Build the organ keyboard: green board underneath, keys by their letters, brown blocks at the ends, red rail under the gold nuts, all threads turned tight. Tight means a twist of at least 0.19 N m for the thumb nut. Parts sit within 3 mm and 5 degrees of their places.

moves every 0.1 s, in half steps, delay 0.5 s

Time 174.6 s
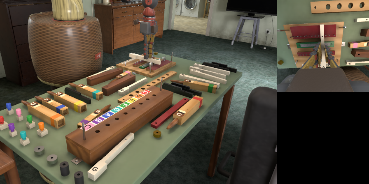C527 R511600561499600500440500420012e470434568

hold
hold
R496496498500500500510
R496496498500500500506e515502500
Re512500498
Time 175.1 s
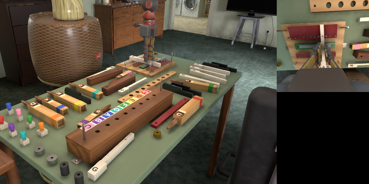C527 R511602561500600500440500420012e472435568

R498498499
hold
hold
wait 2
R498484499
R503470499
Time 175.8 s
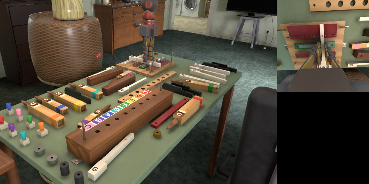C527 R510602561499600500440500420018e473435568

R527458492
R556458486500500500525
R592466477
R616478472
R625488470
R627492471
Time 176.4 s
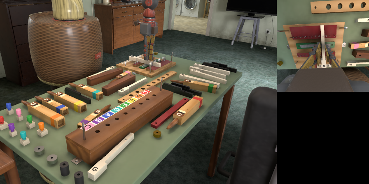C527 R512598561500600500440500420018e470432568

R625494470
R625494470499498497500
R623496469
R625500470
R625504470
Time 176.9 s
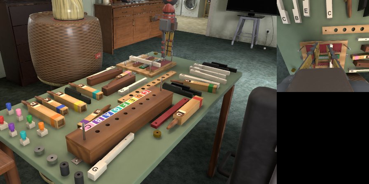C527 R541593555499600500440499420036e480438566

R623508471
R610512474
R596514477
R565516484
R536514491
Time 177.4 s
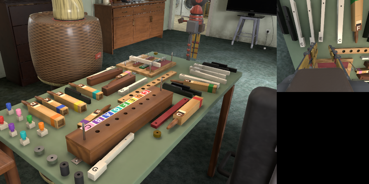C527 R570593549499600500441499419043e492451563

R510508496
hold
hold
hold
hold
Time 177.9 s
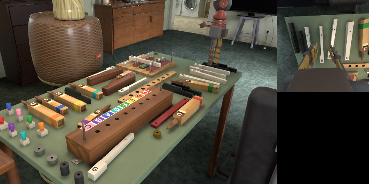C527 R594598543499600500441499419043e505472561

R494502504500500500476
R492506508
R491510507
R491512505
R492516503
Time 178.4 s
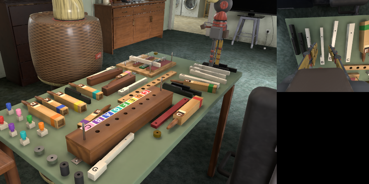C527 R595599543500600500441500419043e506474560

R495518502
R496522500
R496526498
R496528498
R498524499
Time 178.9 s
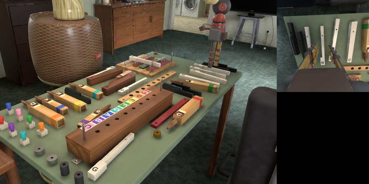C527 R594602545500600500441500419031e506475561

R498514499
hold
hold
R496494500500500500488
hold
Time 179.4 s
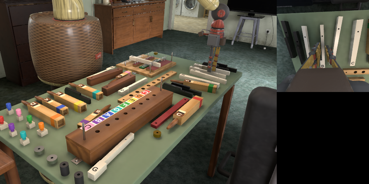C527 R594609545499600500441499419019e507479561

hold
hold
R496496498
hold
hold
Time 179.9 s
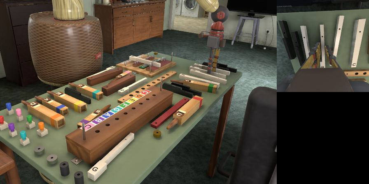C527 R594610545499600500441499419019e508481561

hold
hold
hold
R498482499
R496462500
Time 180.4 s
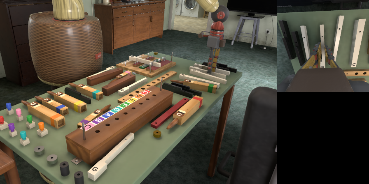C527 R594610545499600500441499419012e508481561

R487430501
R469412502
R430418508
R388442514
R362468519
R359478517
R359486517
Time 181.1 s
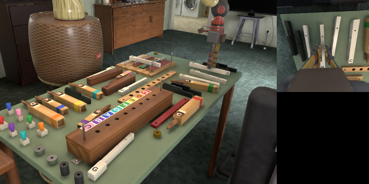C527 R592599545500600499441500419012e504471562

R358490519
R358494519
R358496519
R358500519
R360502518
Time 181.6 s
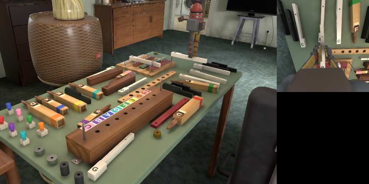C527 R564591548501600499441500419012e491449563

R368508516
R386510513
R417514511
R450514505
R478508502
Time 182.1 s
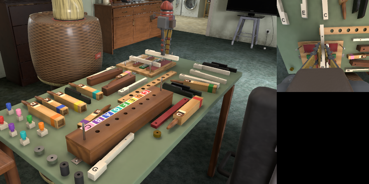C527 R525590553500600499441500419012e470431566

hold
R498496499
hold
hold
R498504499
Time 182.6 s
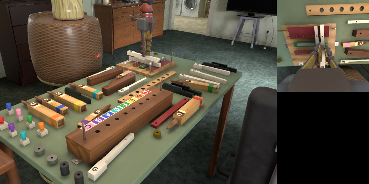C527 R507594555500600499441499419012e464429566

R498510499
R498516499
R498518499
R497522501
R497522501
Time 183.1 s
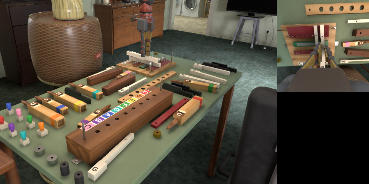C527 R507594555499600499441499419012e465429566

R498520499500502500500
R498514499
R498508499
hold
hold
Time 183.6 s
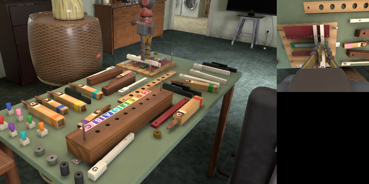C527 R507599555499600499441499419012e468432565

R496496498501500498510
R496496498500500500503
hold
R498498499500500500500
hold
hold
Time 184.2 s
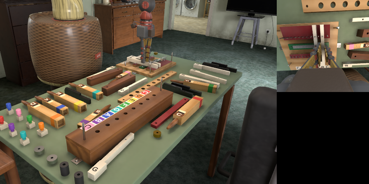C527 R507602556499600499440499420012e470435564

hold
hold
hold
R498484499
R498466499
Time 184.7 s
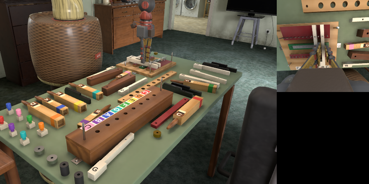C527 R507602555499600499440499420015e470435564

R509442493
R522430483500498500537
R559440462
R593464443500498500500
R613486432
R615494431500498500500
R612496429500496500500
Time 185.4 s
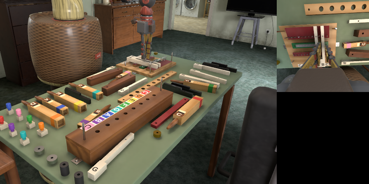C527 R509593554500600499441499420015e465429565

R611496431
R611500431499496497500
R611506431
R610512433499498497500
R609518435499498497500
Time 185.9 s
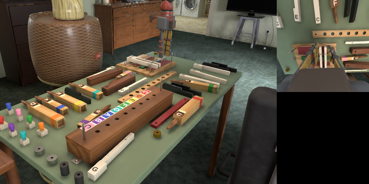C527 R533589541499600500442499419037e472433560

R598524441499496497500
R582530449
R552532468
R527526483
R507514494
